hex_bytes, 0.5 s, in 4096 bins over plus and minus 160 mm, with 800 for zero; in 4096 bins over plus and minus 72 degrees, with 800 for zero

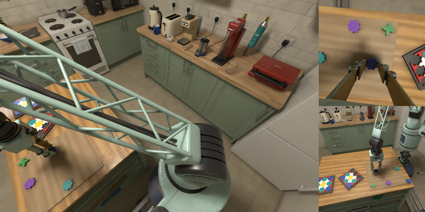R -656 756 226, 0 100 0, -64 0 77, 51. Base. Camera 821, 0 81 58, 100 0 0

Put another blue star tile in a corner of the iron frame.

6D8D9776F7FE802752C58800800800
